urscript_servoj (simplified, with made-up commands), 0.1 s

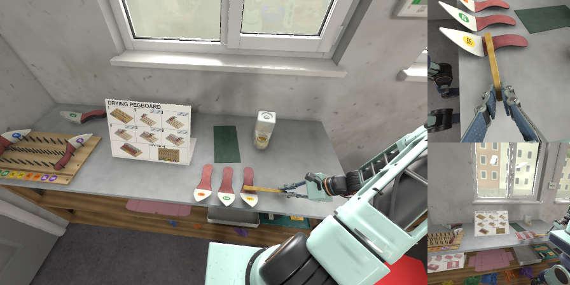R joints 50 53 4 116 50 42 -8, 372 -129 35, 22 59 -78, 97 -2 26, 13. Torso joints 404. Base. Head 6 49. Camera -3 143 757, 66 7 -75, 10 -99 0
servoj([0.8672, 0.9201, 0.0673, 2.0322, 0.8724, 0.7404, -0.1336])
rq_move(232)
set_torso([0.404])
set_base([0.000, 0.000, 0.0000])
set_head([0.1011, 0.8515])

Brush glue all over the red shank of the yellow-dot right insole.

servoj([0.8385, 0.9148, 0.0457, 2.0242, 0.8508, 0.7530, -0.0842])
rq_move(238)
set_head([0.0982, 0.8502])
